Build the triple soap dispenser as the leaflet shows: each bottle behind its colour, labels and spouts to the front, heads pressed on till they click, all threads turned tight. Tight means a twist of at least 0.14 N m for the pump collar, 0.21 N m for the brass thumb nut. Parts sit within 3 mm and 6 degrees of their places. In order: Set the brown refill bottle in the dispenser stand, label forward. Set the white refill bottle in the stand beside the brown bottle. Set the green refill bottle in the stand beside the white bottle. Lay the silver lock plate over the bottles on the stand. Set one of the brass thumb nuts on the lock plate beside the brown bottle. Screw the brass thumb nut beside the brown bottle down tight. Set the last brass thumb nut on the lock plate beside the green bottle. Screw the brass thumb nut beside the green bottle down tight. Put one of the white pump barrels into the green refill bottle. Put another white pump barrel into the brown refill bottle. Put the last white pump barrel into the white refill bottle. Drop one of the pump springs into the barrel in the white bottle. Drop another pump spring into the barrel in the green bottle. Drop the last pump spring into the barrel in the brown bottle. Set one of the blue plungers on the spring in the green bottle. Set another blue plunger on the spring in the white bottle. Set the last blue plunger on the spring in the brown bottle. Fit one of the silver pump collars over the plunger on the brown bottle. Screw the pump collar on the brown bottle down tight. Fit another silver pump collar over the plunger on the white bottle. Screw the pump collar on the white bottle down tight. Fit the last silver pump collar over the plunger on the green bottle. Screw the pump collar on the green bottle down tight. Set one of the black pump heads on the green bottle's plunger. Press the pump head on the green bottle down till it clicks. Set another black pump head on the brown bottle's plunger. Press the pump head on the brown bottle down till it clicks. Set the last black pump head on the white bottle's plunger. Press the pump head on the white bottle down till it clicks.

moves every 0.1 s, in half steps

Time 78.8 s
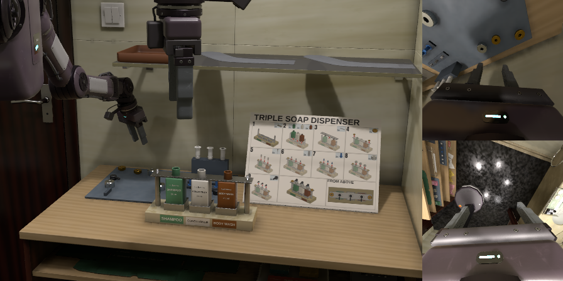C516 R490550459500600500516500401110e415468454 L437650760525594523432500573044e399578662

hold
L498496494
R496508499e505510502 L497508499e501508504
R495522504e505526502 L497524503e501524502
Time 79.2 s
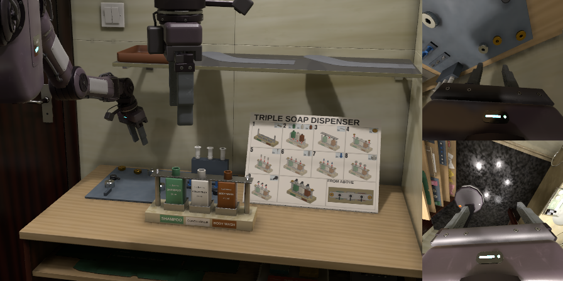C516 R490553458500600500516500401110e415468453 L438651759525594523432500574044e399579662

R497538503e504538501 L498540501e501536502
R498548501e506544498 L498548501e501536504
R499550496e506544498 L499548498e501536504
R499542496e504540501 L499538498e501538502
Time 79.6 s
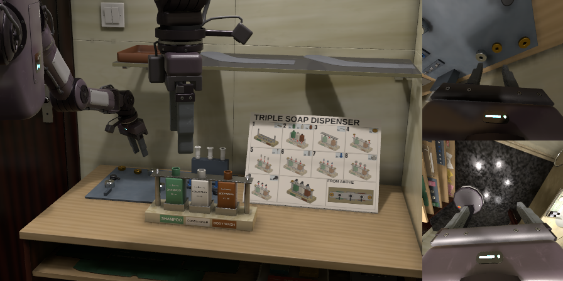C516 R490563458500600500516500401110e415478453 L438662759525594523432500574044e399587663

R497536497e503538503 L497534499e500540500
R495538498e503540503 L497538499e501540502
R496540499e504540501 L497538499e500540500
R497532499e504536505 L497530499e501540497
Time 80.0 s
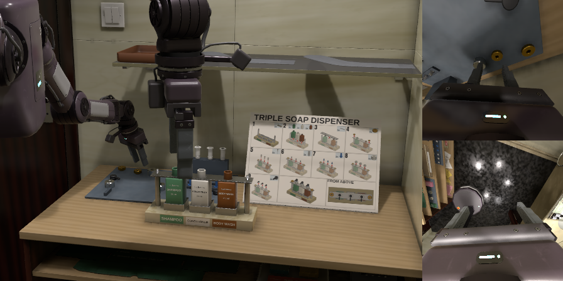C516 R490572458500600500516500401110e415487453 L438671759525594523432500574044e399596663

R499518498e503524508 L499516498e503532497
Re504510505
hold
hold
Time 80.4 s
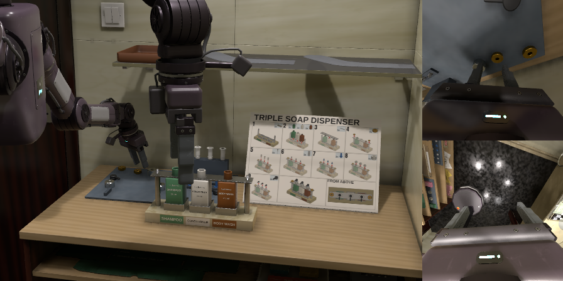C516 R490573458500600500516500401110e415490454 L438672759525594523432500574044e399601662

hold
L497500499
R497500499 L490510502
L484522504502500499500
L486530503
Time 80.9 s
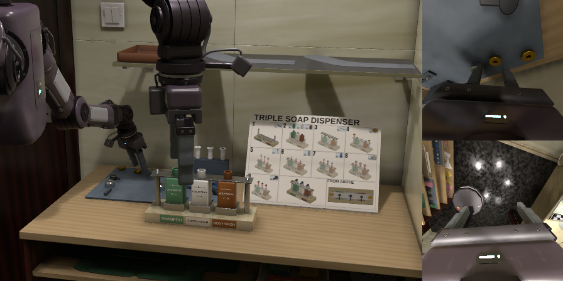C516 R490573458500600500516500401110e415490454 L436675760525594523432500574044e399600663

L490528502
L496514499
hold
L499498498
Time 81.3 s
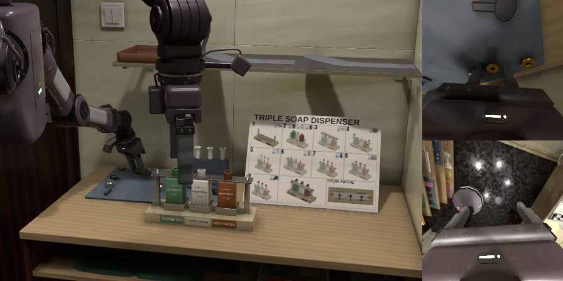C516 R490573458500600500516500401110e415490454 L435679760525594523432500574044e398599664

L497498499500500500480
hold
hold
hold
L499498498
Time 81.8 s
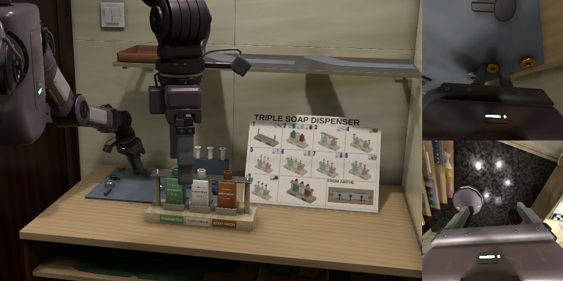C516 R490573458500600500516500401110e415490454 L435679760525594523432500574027e398599665

hold
hold
L499498498500500500496
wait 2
L502482493500498500500
L509464484500496500500
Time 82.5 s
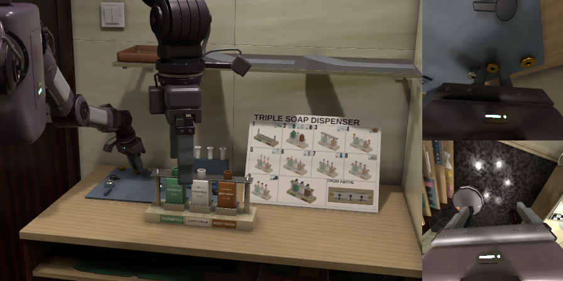C516 R490573458500600500516500401110e415490454 L435677760524594524432499573027e398600664

L526458465500490500500
L545456447498486501500
L556460433498482501500
L562468426498480501500
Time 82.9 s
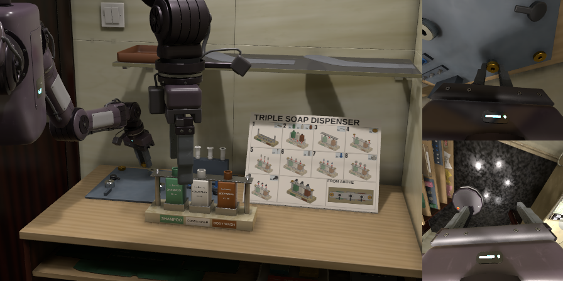C516 R490573458500600500516500401110e415490454 L445668749521594525425500566027e401607651

L564474423496478501500
L564472423496478501500
L564474423498480501500
L564476423498480501500
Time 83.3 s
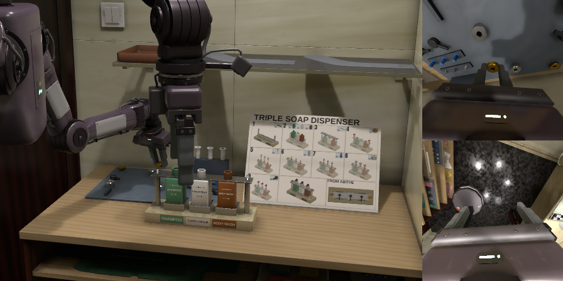C516 R490573458500600500516500401110e415490454 L459662732516595527415500552027e401612641

L564474425498478501500
L564474425500478500500
L564474425500480500500
L562474426498480501500
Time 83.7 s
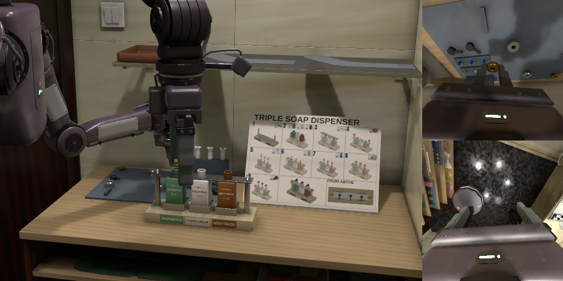C516 R490573458500600500516500401110e415490454 L474657715511595529407500537027e401612640

L564472425500480500500
L564474423500480500500
L564472425500478500500
L564474425500480500500
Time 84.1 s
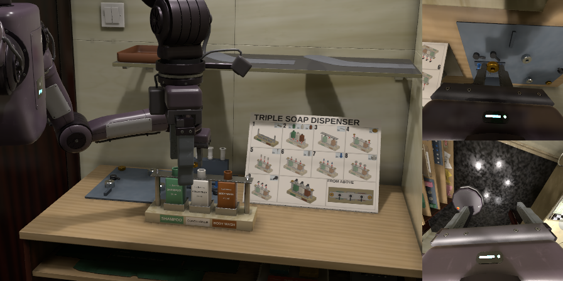C516 R490573458500600500516500401110e415490454 L489651698506595530402499521027e406609644

L564474425500480500500
L564474423500480500500
L564472423502480499500
L564472425502480499500
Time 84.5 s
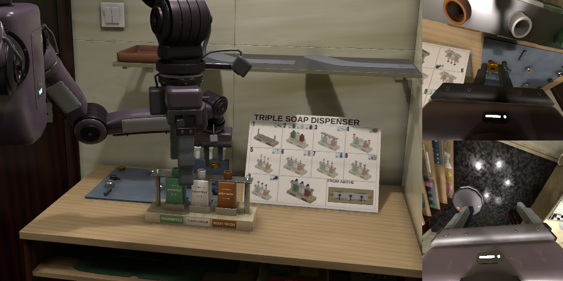C516 R490573458500600500516500401110e415490454 L504645681500595532400499505027e419603646

L564474425502480499500
L564476423502480499500
L559478427502482499500
L554478433501482497500
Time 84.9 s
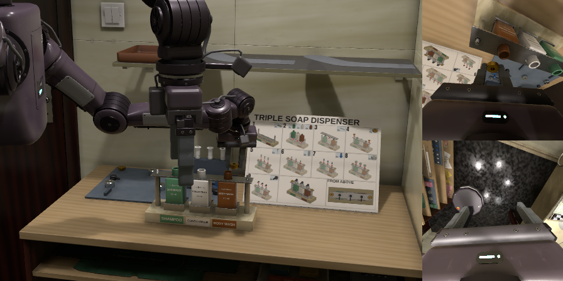C516 R490573458500600500516500401110e415490454 L519640664495594534401499489027e435594639

L543482448501486497500
L529488464502492499500
L511494483500496500500
L501498496
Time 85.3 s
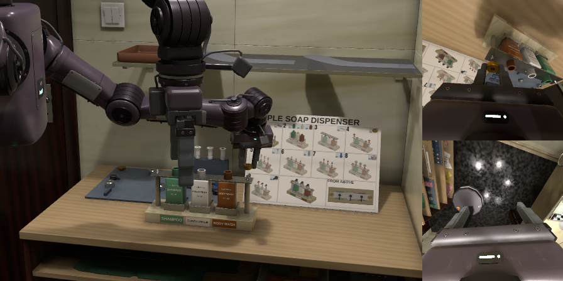C516 R490573458500600500516500401110e415490454 L527638655493594534402499482027e443587632

hold
hold
hold
hold
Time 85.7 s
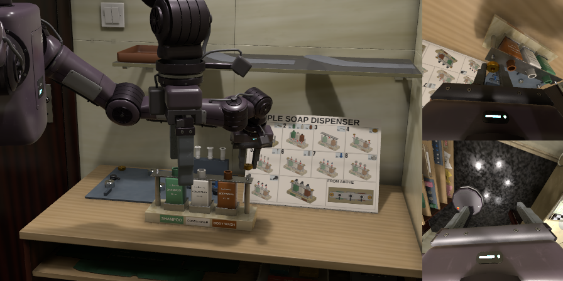C516 R490573458500600500516500401110e415490454 L527638655493594534402499481027e443587632

L495498504
hold
hold
hold
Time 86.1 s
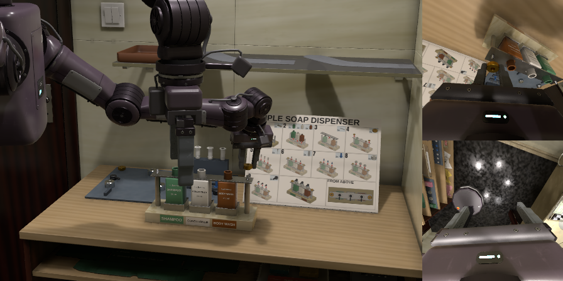C516 R490573458500600500516500401110e415490454 L527638656493594534402499482027e443587632

L497510503499500498500
L497520503
L496518501
L498510501499502498500
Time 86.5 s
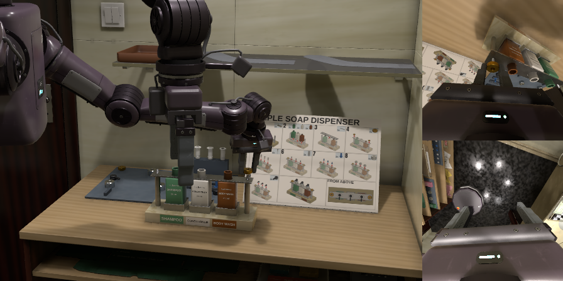C516 R490573458500600500516500401110e415490454 L527642656494594534402500482027e443588631

L498508501499516498500
L496508501500530500500
L497508503500534500500
L499506503500534500500
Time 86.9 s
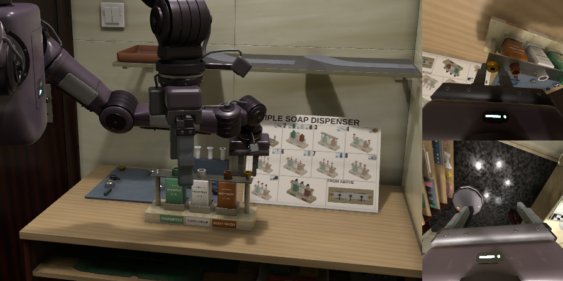C516 R490573458500600500516500401110e415490454 L527644656501594534400500503027e439592632

L499506503500536500500
L499506503500534500500
L498504501500520500500
hold
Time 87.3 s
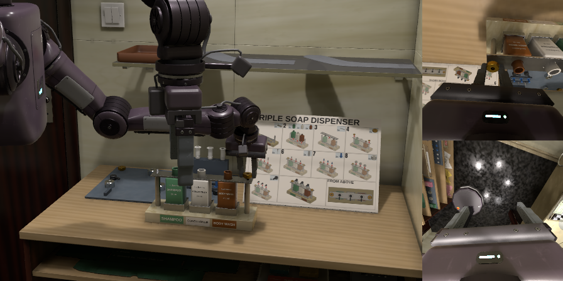C516 R490573458500600500516500401110e415490454 L527645656508594533403500523027e434596633

hold
hold
L496502501500500500510
hold
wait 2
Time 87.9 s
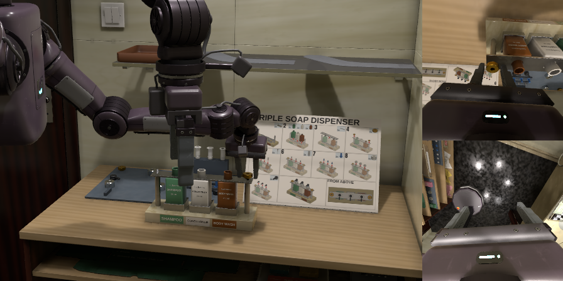C516 R490573458500600500516500401110e415490454 L527645656508594533403500523037e434596633

L498498501496498499500
L496498499490500502500
L495498498482500504500
L497500497475500507500
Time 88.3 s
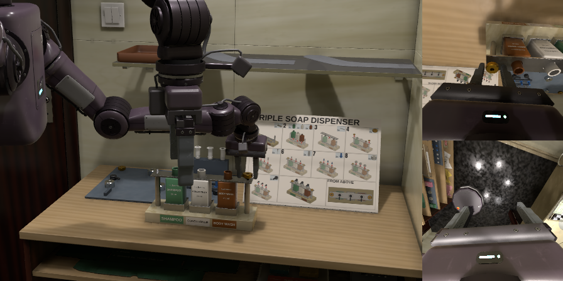C516 R490573458500600500516500401110e415490454 L527645656506596526403500523037e435596632

L497500497473500508500
L496500495470500507500
L497498497474500505500
L495498498482500504500
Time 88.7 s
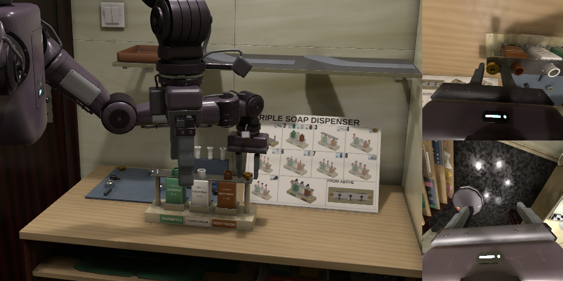C516 R490573458500600500516500401110e415490454 L527646655501600505403500523037e440592630

L496498499488494502500
L496498501494482502500
L496496501500480500500
L496498501
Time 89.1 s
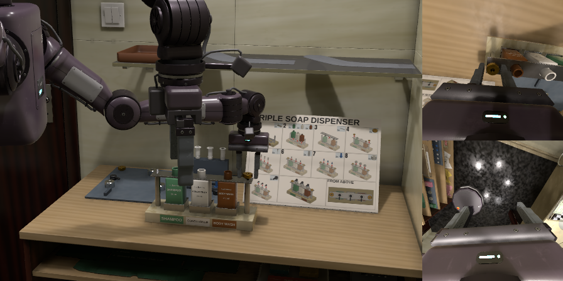C516 R490573458500600500516500401110e415490454 L527645654499600500401499513037e441590629

hold
hold
L497498503500500500487
hold
hold
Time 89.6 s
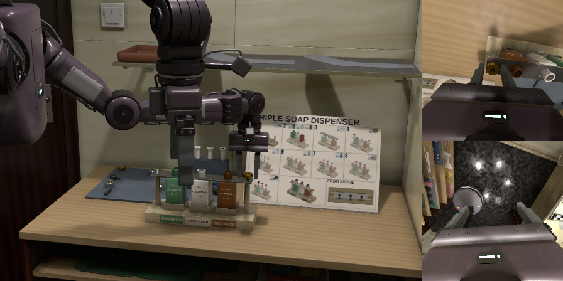C516 R490573458500600500516500401110e415490454 L527645655499600500401499513037e441590629

L496500501
hold
hold
L496500501500520500500
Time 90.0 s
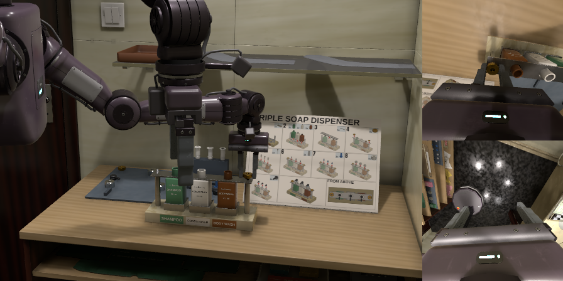C516 R490573458500600500516500401110e415490454 L527645655499600500401499512027e441590629

L496500501500556500496
L496500501500578500500
L496500501500584500500
L496500501500566500500
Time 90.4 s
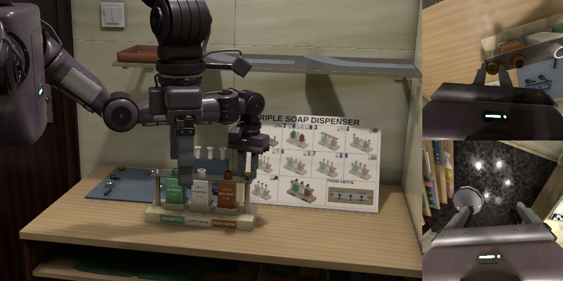C516 R490573458500600500516500401110e415490454 L527646655500600501421499561027e440592631

L496500501500530500500
hold
hold
L496500501500500500510
L496500501500500500509
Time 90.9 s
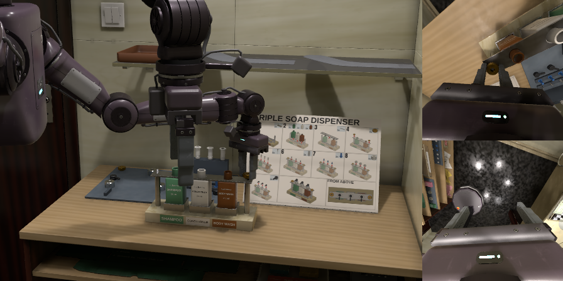C516 R490573458500600500516500401110e415490454 L527646655500600501430499571027e439592631

hold
hold
L498498501
hold
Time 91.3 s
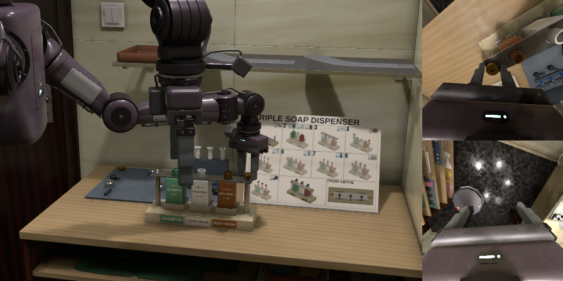C516 R490573458500600500516500401110e415490454 L527646655500600501429499571036e439592631

L498496501499476498500
L496498501499436498500
L496498501500408500500
L498498501500400500500
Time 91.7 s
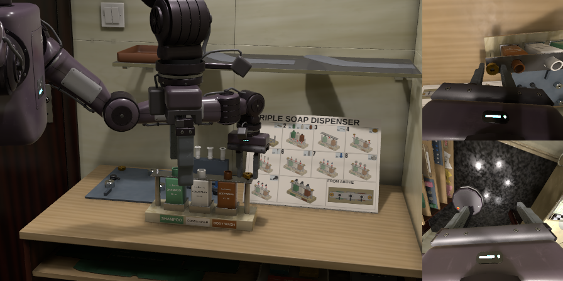C516 R490573458500600500516500401110e415490454 L527646655500600500403500526036e440591630

L496498501500400500500
L496498501500400500500
L496498501500400500500
L496498501500400500500
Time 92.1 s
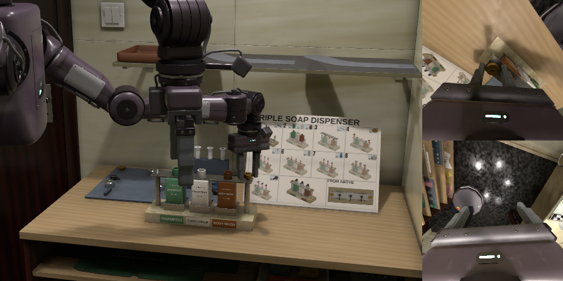C516 R490573458500600500516500401110e415490454 L527646655500600500413500450036e444586628

L496498501500400500500
L496498499500400500500
L496498499500400500500
L496498501500400500500
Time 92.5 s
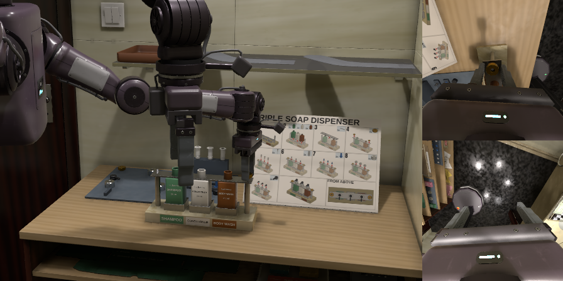C516 R490573458500600500516500401110e415490454 L527646655500600499474499404036e449579625

L496498501500400500500
L494498502500402500500e515470499
L494498502500424500500
L496498501500464500500
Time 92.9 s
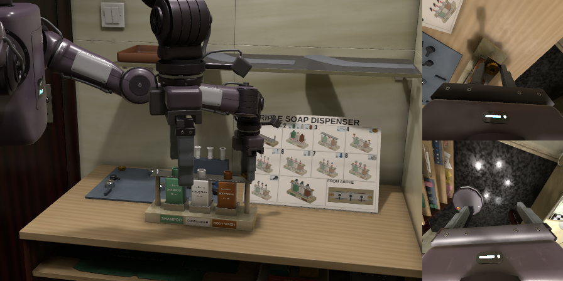C516 R490573458500600500516500401110e415490454 L527646655500600499536499407036e453573625

L496498499
hold
L494498502500502500487
hold
hold
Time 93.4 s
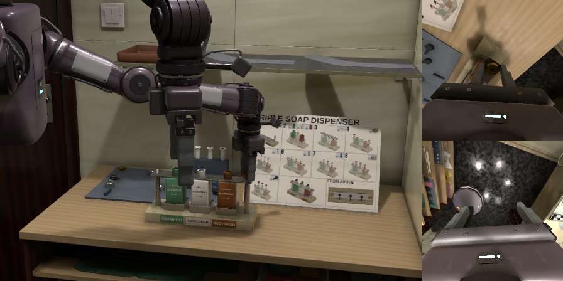C516 R490573458500600500516500401110e415490454 L527646655500600499536499407036e453573625

hold
hold
L496496499
L496496499500524500500
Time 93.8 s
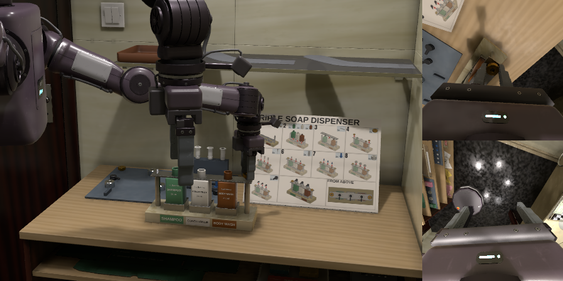C516 R490573458500600500516500401110e415490454 L527646655500600500536500407027e453573625

L496496499500568500500
L496496499500596500500e486526503
L496496499500604500500
L496496501499606498500
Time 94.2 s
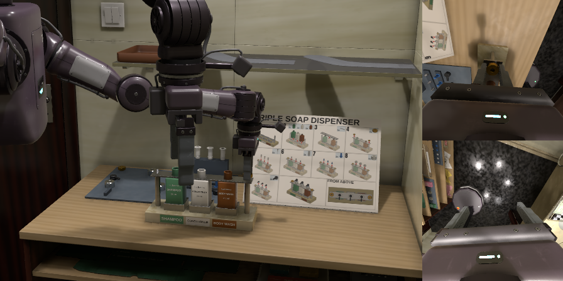C516 R490573458500600500516500401110e415490453 L527646655499600500473500404027e450578625

L496496501499606498500
L496496501500604500500
L496496501500604500500
L496496501500606500500
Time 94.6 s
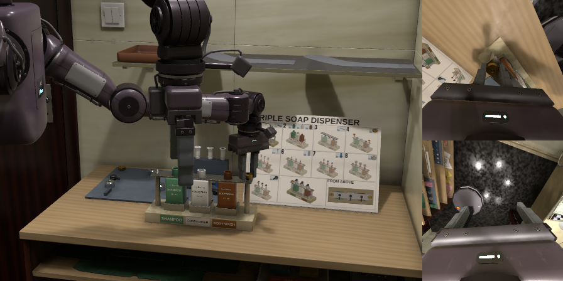C516 R490573458500600500516500401110e415490453 L527646655499600500411500454027e445585627

L496498501500606500500
L496498501500604500500
L496498501500604500500
L496498501500604500500
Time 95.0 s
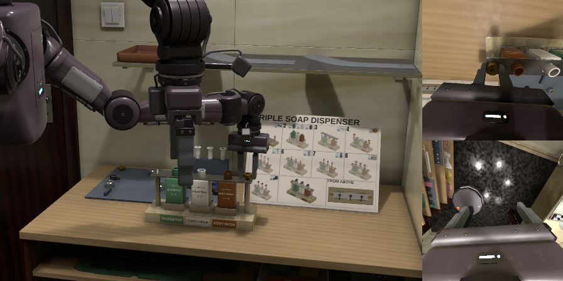C516 R490573458500600500516500401110e415490453 L527646655500600501406500534027e441590630

L496498501500606500500
L496498501500582500500
L498496501500536500500
hold
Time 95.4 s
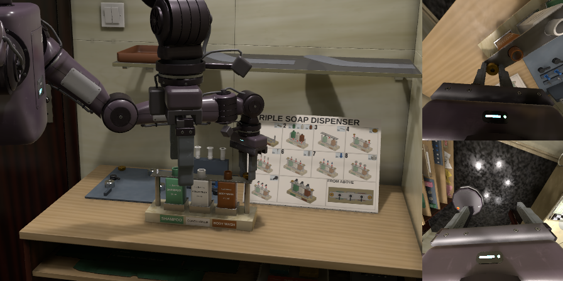C516 R490573458500600500516500401110e415490453 L527646655500600501439499580027e439592631

L498496501500500500500
hold
L498496501500500500510
L498496501500500500509
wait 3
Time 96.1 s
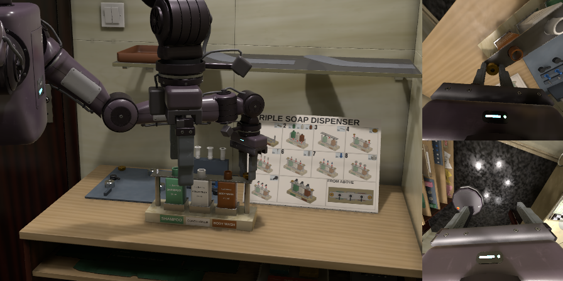C516 R490573458500600500516500401110e415490453 L527646655500600501440499580035e439592631

hold
L494502502500474500500
L494502502500432500500
L496500501500404500500
